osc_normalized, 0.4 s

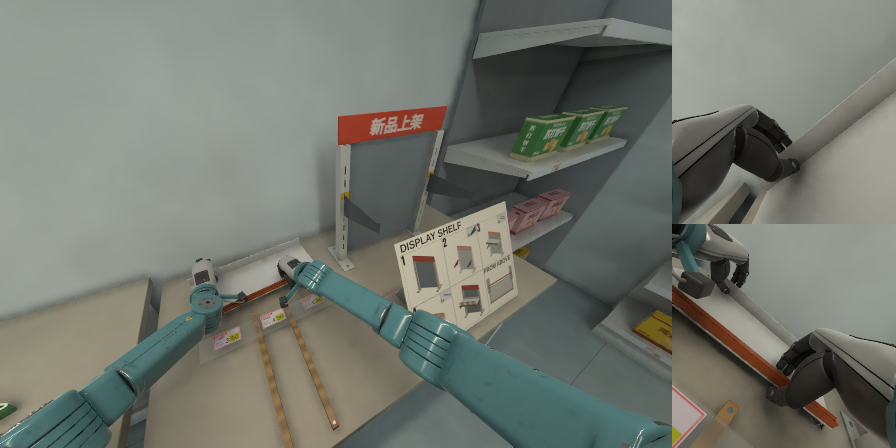R 677 35 29, 30 18 -94, 87 35 35, 30, tips 15 24 124, 21 69 125, 4 69 125. L 743 276 43, 67 23 -71, -66 -26 -71, 18, tips 15 -31 124, 21 -64 125, 4 -64 125. Base. Head -12 35. Camera 166 -18 589, 80 -17 -57, -21 -98 0

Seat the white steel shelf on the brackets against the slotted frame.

[0.000, 0.000, 0.000, 0.000, 0.000, 0.000, 0.67, 0.001, 0.039, 0.000, -0.003, -0.036, -0.003, 0.000, -0.043, 0.000, 0.000, 0.000, 0.000, 0.000, 0.000, 0.000, 0.80, 0.000, -0.002, -0.001, 0.000, 0.049, 0.001, 0.000, 0.043, 0.001, 0.000, 0.000, 0.000, 0.000, 0.000]
